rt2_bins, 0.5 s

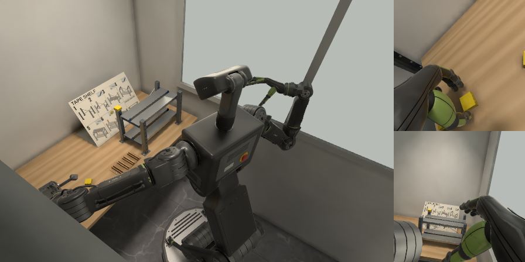R 119 -317 1246, 40 65 -65, 81 7 58, 96, tips 15 -12 123, 21 106 124, 4 106 125, -13 107 122, -28 104 102. L 447 585 817, -1 0 -100, -99 -15 1, 47, tips 15 -16 124, 23 -78 125, 6 -78 125, -10 -40 66, -21 -40 60. Base. Camera -366 529 1863, 51 -52 -69, -65 -75 8

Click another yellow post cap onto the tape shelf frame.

0 128 128 128 128 128 128 0 128 128 128 128 128 128 128 128 128 128 128 128 128 128 128 126 127 120 128 126 130 130 128 128 128 128 128 128 128 128 128 128 128 128 128 128 128 128 128 128
